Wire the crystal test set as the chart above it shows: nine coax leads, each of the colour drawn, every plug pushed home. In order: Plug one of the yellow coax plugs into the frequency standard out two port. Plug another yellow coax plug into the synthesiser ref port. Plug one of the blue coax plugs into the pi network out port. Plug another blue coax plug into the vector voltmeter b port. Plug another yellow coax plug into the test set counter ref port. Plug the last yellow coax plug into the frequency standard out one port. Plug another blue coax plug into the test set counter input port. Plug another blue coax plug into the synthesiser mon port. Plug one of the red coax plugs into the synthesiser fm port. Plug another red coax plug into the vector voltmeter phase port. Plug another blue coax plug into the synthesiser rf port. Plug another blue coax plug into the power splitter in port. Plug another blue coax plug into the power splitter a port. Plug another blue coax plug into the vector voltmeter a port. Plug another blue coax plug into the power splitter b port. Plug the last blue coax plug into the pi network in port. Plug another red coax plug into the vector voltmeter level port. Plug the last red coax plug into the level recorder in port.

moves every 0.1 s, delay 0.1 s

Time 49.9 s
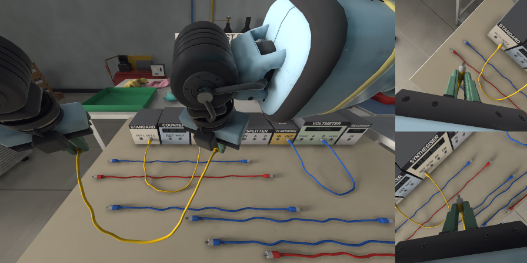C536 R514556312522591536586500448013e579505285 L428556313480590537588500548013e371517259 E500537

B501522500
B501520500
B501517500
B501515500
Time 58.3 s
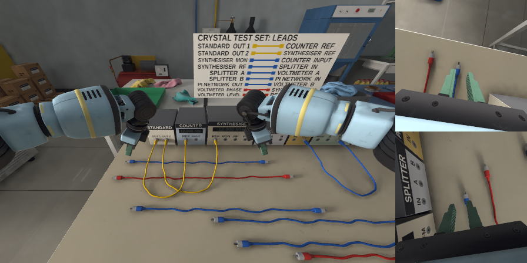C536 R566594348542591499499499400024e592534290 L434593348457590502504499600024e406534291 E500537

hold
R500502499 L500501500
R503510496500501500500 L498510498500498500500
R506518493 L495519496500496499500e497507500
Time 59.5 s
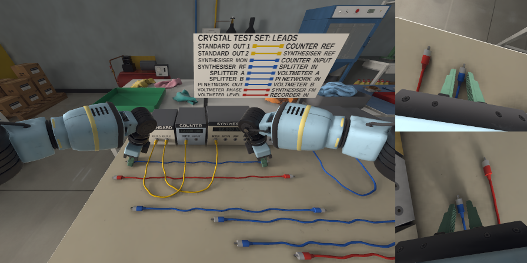C536 R569607344542591499498500400024e595539289 L432607347458591500498499600024e405541292 E500537

hold
hold
hold
R500502502 L500501501
R500494502500499500500 L500493501500502500500
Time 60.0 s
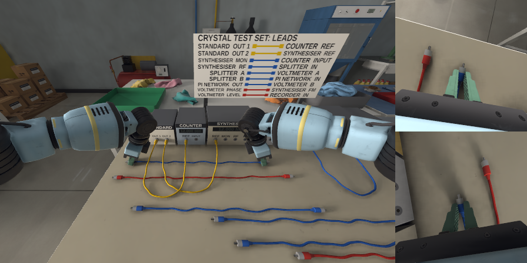C536 R569607344542591499498500400013e595539290 L432607347458591499498500600013e406541292 E500537

R500481501500497500500 L500481501500504500500
R499463500500495500500 L501464500500505500500e494479495
R498452499500493500500 L503453498500507500500e496473496
R496449496500490500500 L507450495500510500500
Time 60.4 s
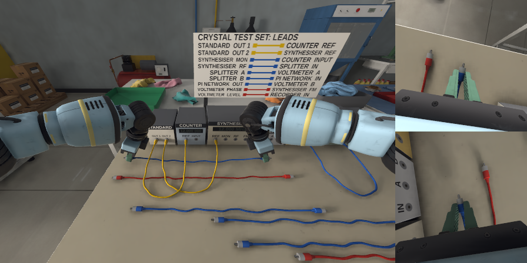C536 R569599344543591500502500400013e596535288 L432599347458591501503500600013e404536290 E500537

R496452491500488500500 L510453491500512500500
R495459485500485500500 L517460484500515500500
R494468479500483500500 L522469478500517500500
R493476476500482500500 L525477475499518500500e497483494
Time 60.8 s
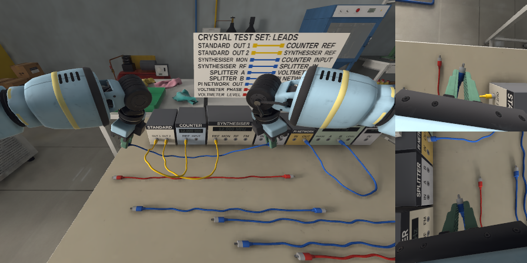C536 R567579340541591509520500402013e601524284 L437579342459591509521499598013e402526288 E500537

R493481475499482500500 L527481474499518500500
R493485474499482500500 L528485472499518500500
R493486474500483500500 L527487472500518500500
R492487474500483500500e513491487 L527487472500518500500
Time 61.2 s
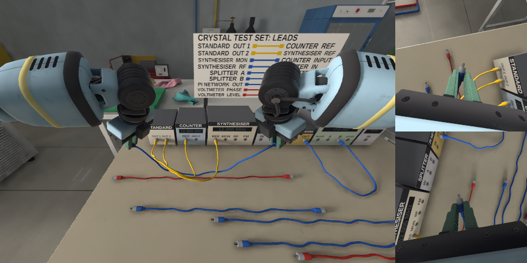C536 R563570329537591520547500411013e608520278 L448570331463591520547500588013e401520286 E500537

R492487474499482500500e512491487 L528487472499518500500
R493488473499482500500e512493487 L528488472499518500500
R493487474500483500500 L528487472500518500500
R493487474500483500500 L527488472500517500500e509486499
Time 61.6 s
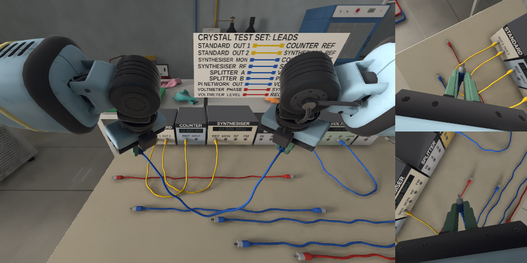C536 R560564318531591529569500427013e614516272 L461564319470590530570500572013e403515285 E500537

R493488475499483500500 L526488473499516500500
R494490480499486500500 L521490479499514499500
R496494486500491500500 L515494486499510499500
R498497493500496500500 L507497493500505500500
